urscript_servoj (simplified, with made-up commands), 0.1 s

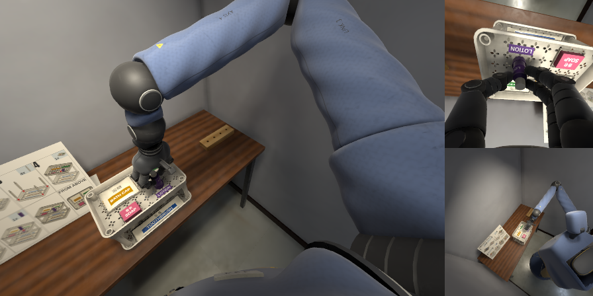R joints 109 14 -100 134 -69 -6 84, 515 114 216, 21 21 -96, -59 81 5, 19, tips 0 -22 177, 15 20 178, -15 21 178. Torso joints 714. Base. Head -15 47. Camera 134 -25 709, 66 -18 -73, -27 -96 0
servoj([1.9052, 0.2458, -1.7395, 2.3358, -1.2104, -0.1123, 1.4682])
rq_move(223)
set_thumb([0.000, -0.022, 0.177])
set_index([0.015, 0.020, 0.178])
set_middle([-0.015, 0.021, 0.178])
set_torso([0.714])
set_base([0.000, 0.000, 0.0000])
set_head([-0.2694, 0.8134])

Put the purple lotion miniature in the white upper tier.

servoj([1.8932, 0.2437, -1.7489, 2.3352, -1.2093, -0.1310, 1.4656])
rq_move(248)
set_thumb([0.000, -0.017, 0.175])
set_index([0.015, 0.017, 0.177])
set_middle([-0.015, 0.016, 0.177])
set_base([0.000, 0.000, 0.0001])
set_head([-0.2676, 0.8137])
